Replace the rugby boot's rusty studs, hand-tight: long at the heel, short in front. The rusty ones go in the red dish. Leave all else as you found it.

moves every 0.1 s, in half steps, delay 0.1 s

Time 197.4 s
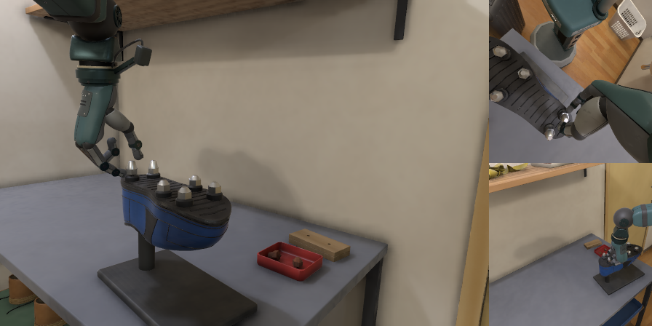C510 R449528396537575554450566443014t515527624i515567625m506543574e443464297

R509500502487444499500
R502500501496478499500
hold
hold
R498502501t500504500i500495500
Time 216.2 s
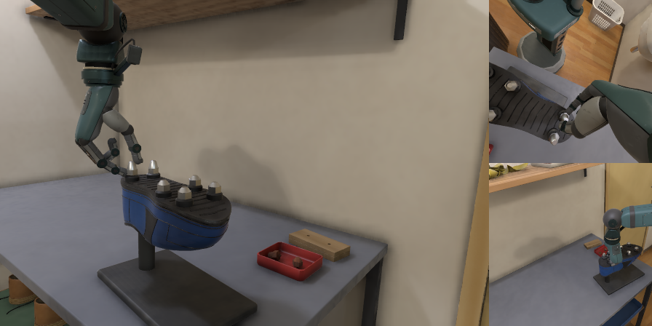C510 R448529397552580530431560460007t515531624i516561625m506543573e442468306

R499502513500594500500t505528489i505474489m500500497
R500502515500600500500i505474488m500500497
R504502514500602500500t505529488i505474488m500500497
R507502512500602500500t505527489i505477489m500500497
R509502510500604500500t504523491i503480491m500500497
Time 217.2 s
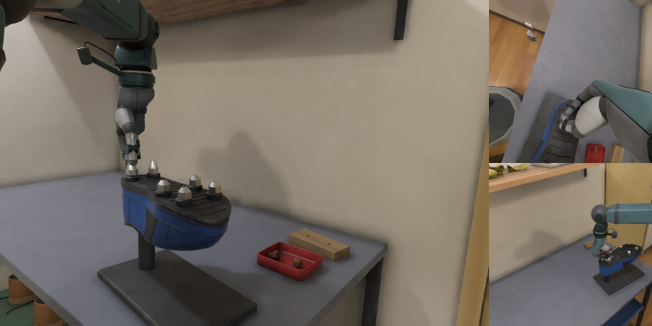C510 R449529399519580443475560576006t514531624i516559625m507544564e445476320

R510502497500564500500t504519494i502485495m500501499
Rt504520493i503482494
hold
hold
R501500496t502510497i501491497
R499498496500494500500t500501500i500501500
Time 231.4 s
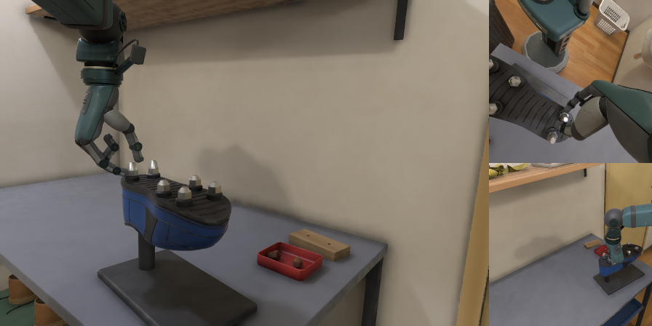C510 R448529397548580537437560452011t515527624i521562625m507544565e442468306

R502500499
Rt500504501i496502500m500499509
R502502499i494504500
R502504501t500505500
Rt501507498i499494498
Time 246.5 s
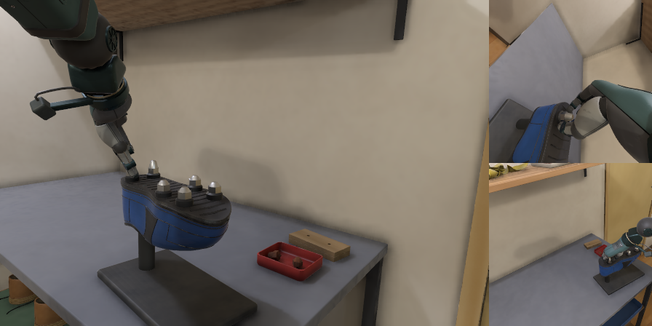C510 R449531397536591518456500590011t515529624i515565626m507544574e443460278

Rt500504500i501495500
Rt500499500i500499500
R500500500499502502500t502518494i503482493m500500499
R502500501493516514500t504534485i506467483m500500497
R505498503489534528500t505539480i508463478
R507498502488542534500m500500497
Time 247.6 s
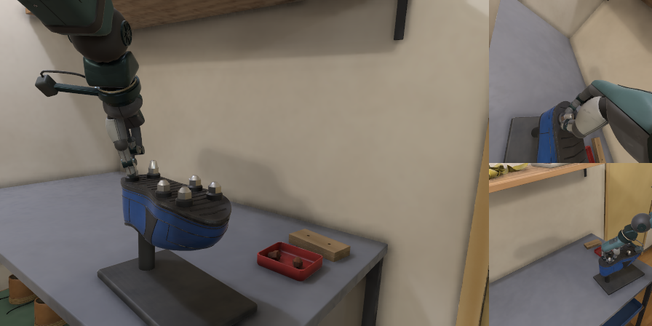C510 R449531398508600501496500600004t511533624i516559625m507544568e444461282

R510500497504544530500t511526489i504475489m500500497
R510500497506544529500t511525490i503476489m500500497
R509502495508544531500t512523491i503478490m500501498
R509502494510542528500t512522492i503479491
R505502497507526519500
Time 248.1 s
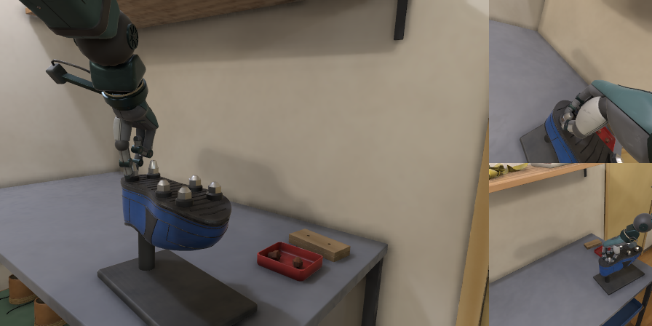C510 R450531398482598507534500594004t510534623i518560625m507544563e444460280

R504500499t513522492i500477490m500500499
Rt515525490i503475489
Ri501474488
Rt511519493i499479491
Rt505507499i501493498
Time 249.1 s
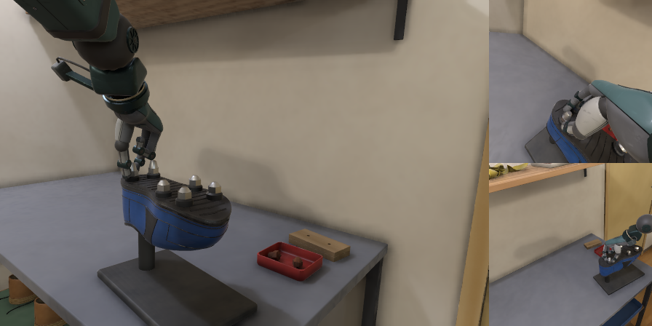C510 R450531397476596512544500590009t510531623i522563626m507545562e444460278

R488498503490416439500m499501507
R488500501490418440500t502500500i497500500m500500506
R492500500494448462500t501500500i497500500m500499505
R496500501498480486500t501500500
hold
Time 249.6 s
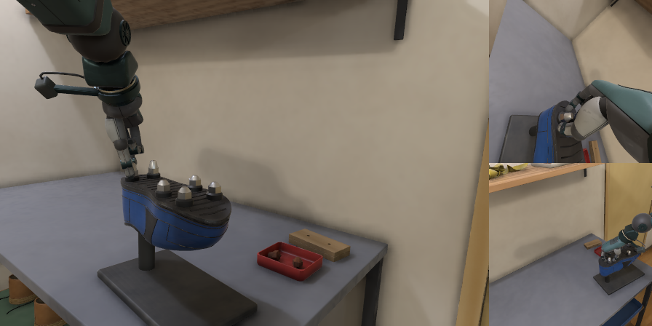C510 R450531397516599503485500599015t514526624i517567626m506544572e444460282

R499500498500500500500m500500501
hold
Rt500505500i500494500
hold
R500502500i500494499
Rt500504500
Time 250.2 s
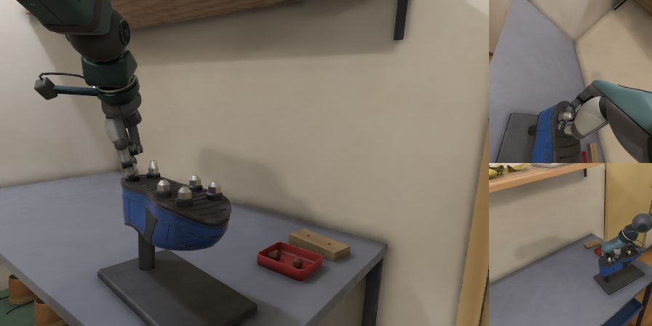C510 R449531397517598503483500599009t515529624i516564626m506543574e444460282

Ri500499500
Rt500501500
R500500500501502502500t502515495i503483494m500500499
R502500499499516511500t504530487i506468485m500500497
R504500501497530521500t505536481i508463479
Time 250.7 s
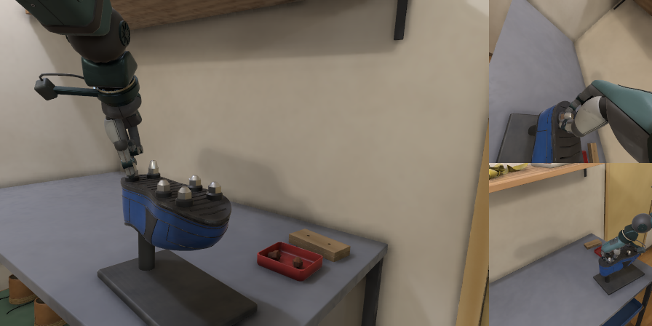C510 R449531397516599503485500599004t515533624i516561625m506544574e444460282

R504500501499538527500t505534483i507465481m500500497
R506498498501540529500m500500497
R508500498503540528500t508533485i507467483m500500497
R508500498505540528500t508526489i505473488m500500497
R509500495507540527500t509519493i503480492m500500497
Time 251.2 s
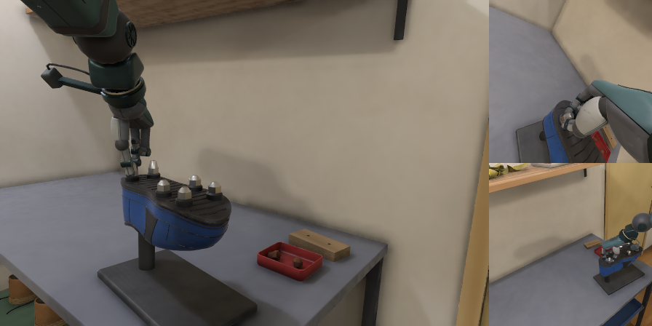C510 R449531398492600502519500598003t510534623i516560625m506544569e444460282

R509500495510540528500t511518494i503481493m500500497
R509502494512540530500i503482493m500500497
R509502494512538528500t513518494i503481492m500500497
R509502494509524518500t514519494i502479492
R507502496t516520493i502477490m500501498
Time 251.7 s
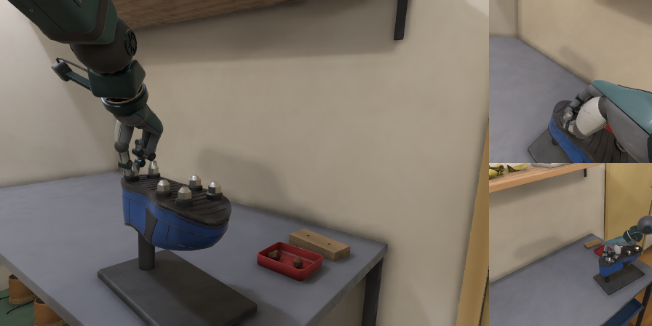C510 R449531397471594517550500586002t507535622i518561626m506544564e444460277

R505502497501504502500t517522492i503475489
Ri503476489
Rt518522492i503476490
R507502496501504502500t519521492
R506502498507514511500t518521492i500474488
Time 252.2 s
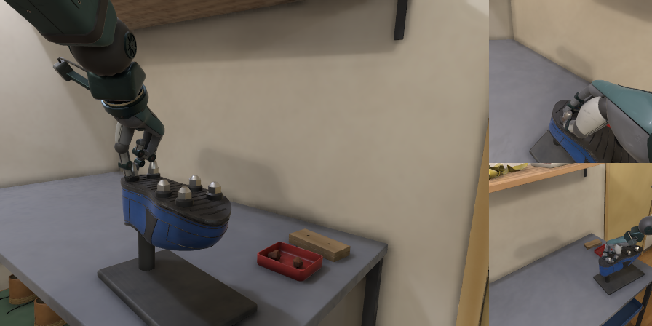C510 R450531397470593519553500585001t509536622i523560626m506545563e444460276

R504500499515524519500t516520492i496473487
R504500499512518515500i498474487
Ri501476490
Rt520519494i502478491
Rt501518494i504480492
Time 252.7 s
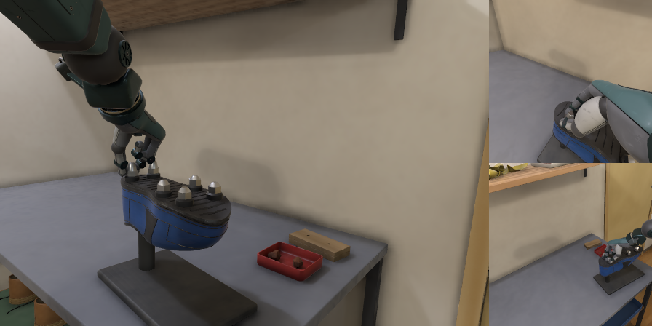C510 R449531398464589529562500579000t520537623i516559625m507545562e444460274

Rt493506498i502487495
Rt494497501i499496499
R508500490498502501500t496493502i498502500
Rt496492502i498504500
R506498490t496491501i498505500
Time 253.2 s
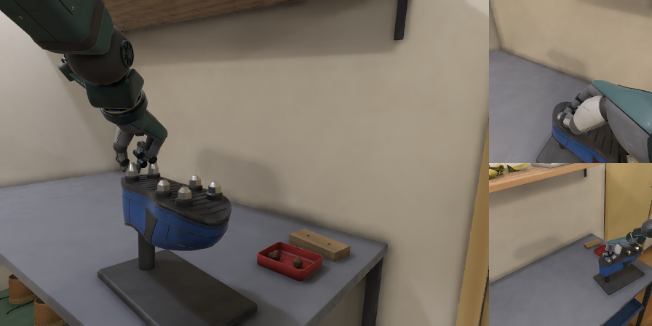C510 R450531398463588529563500578000t526539622i517561626m507545562e444460274

R501486496t492478501i499516499m500499505
R499474498499498498500t489476501i500519499m500499504
R498460494495492495500t493484501i500512500m500499507
R497452488489486489500t497495500i500507500m500500506
R492446479478474481500t500501500i500501500m500500506
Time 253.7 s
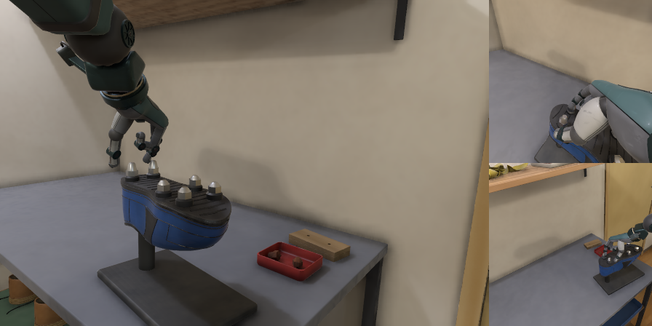C510 R450525396465590526561501580033t515514624i515579625m507543569e443460272

R488442470469462475500t500502500i500499500m500500504
R485434460461448469500i500498500
R486432456456438468500
R486436456457438472500
R488448462463444479500
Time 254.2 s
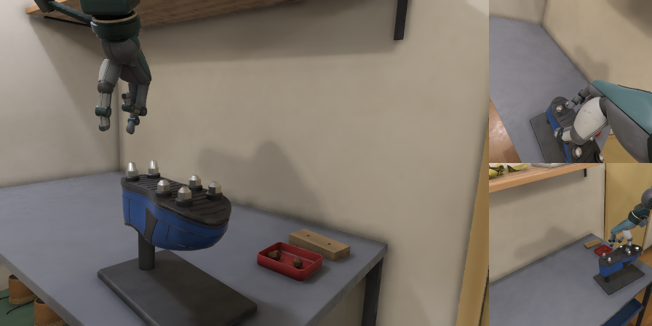C510 R448509385486598486525517595030t516516624i515578625m507543574e444460275

R489470476477466490500
R495490491
hold
hold
R498500501500498500500
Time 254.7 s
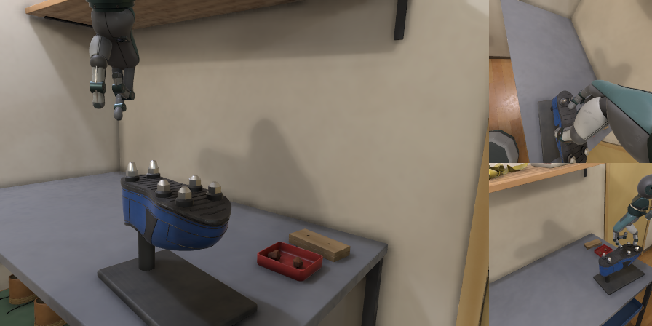C510 R447504380498596471508529595030t516516624i515578625m507543574e444460280

hold
R500500500500500500500
hold
hold
hold
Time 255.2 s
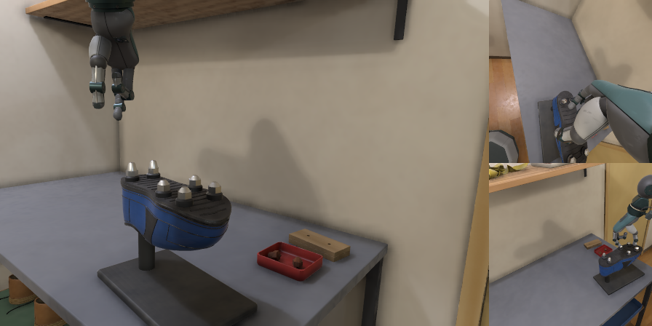C510 R447504380498596471507529595030t516516624i515578625m507543574e444460280

hold
hold
hold
hold
hold
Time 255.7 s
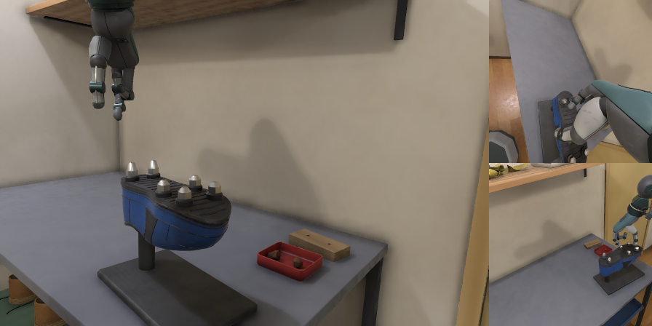C510 R447504380498596471507529595030t516516624i515578625m507543574e444460280

done
